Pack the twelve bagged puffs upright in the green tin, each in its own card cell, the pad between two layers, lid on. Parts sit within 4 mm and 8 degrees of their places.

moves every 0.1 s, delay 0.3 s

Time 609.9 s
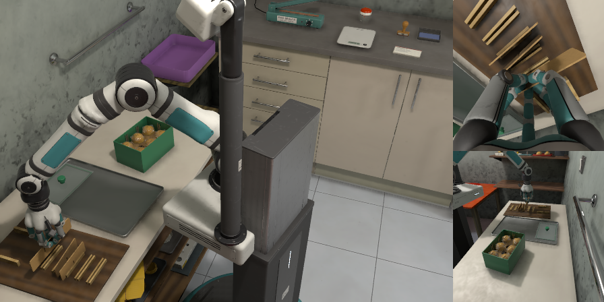C538 R366779499500600500407500535010t500487645i513494646m508511646r493511646l488495646e446654514

R519477547
R520481548501502500500
R520486550501502499500
R520491551500502499500
R520495551500502500500
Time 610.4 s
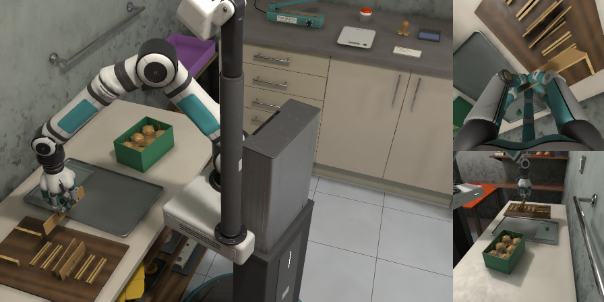C538 R374766520499600499408500538010t500487645i513494646m508511646r493511646l488495646e457645522

R521497551501502500500
R521498551501502500500
R521499552500502500500
R521499552500502500500
R521499552501502500500
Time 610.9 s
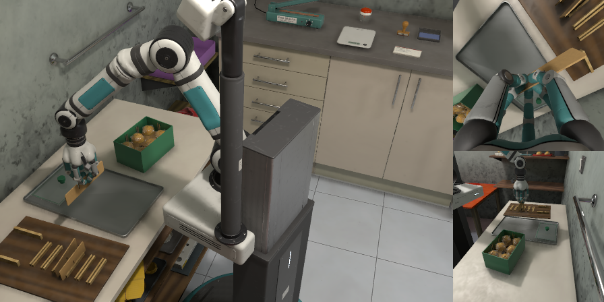C538 R385763548500600500409500542010t500487645i513494646m508511646r493511646l488495646e466640531

R520499551501502500500
R520500551
R521500552501502499500
R521499552
R521499551501502500500
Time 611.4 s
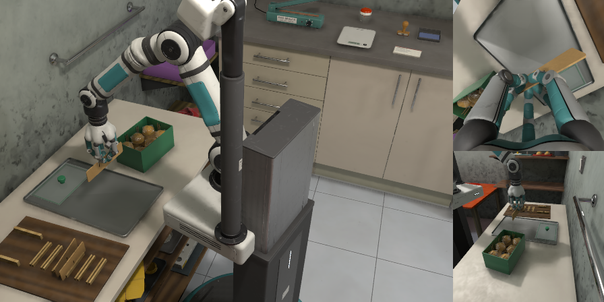C538 R396763575499600499411500545010t500487645i513494646m508511646r493511646l488495646e470639540

R521499551500502500500
R521499551500502500500
R520499552501502500500
R521500551501502500500
R520501550501502500500
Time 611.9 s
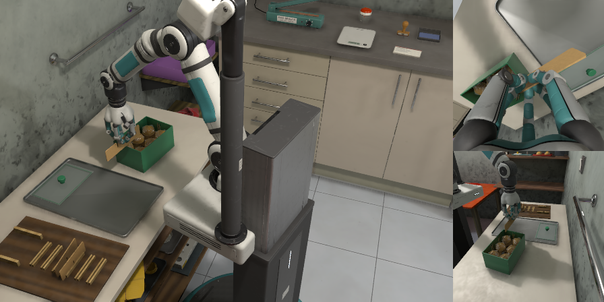C538 R408763606500600499412500548010t500487645i513494646m508511646r493511646l488495646e472642552

R519505547501502500500
R515509537500502500500
R509512521
R504511508
hold
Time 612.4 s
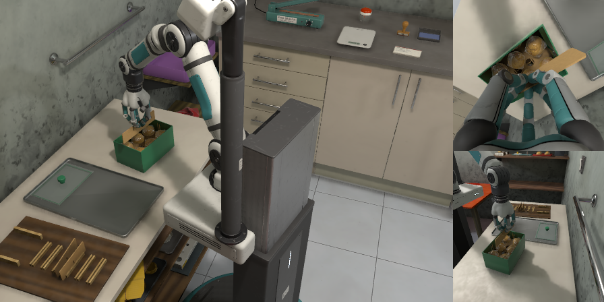C538 R418765631500600499414500551010t500487645i513494646m508511646r493511646l488495646e473647565

R501500500
hold
hold
hold
R501503499501500501500
R501506500502500502500
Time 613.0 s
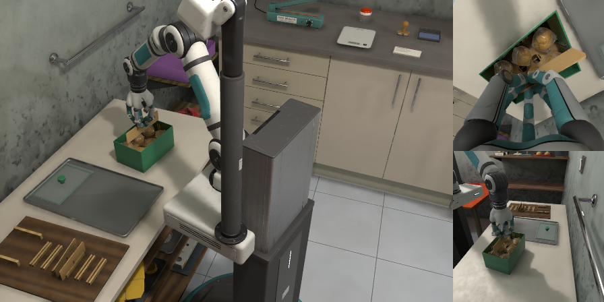C538 R419768633500600499414500552010t500487645i513494646m508511646r493511646l488495646e472649567

R501508500
R501508500
R502509499
R501509500
R501508500
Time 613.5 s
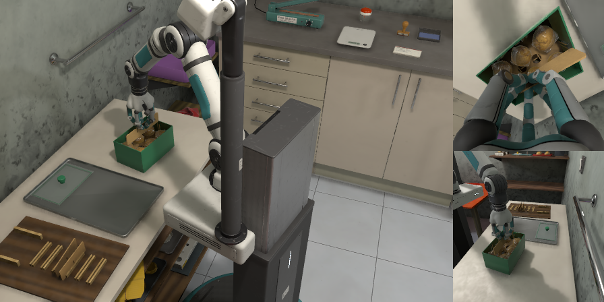C538 R419771633498600501414498552010t500487645i513494646m508511646r493511646l488495646e471649567

R501506500
hold
hold
hold
R501507500
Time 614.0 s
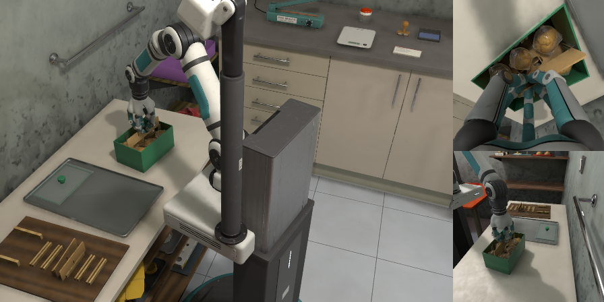C538 R419775633498600501414498552010t500487645i513494646m508511646r493511646l488495646e470651569

R501514500500500499500
R500516500498500496500
R499513500496500493500
R499509500496500493500
R500504500497500494500
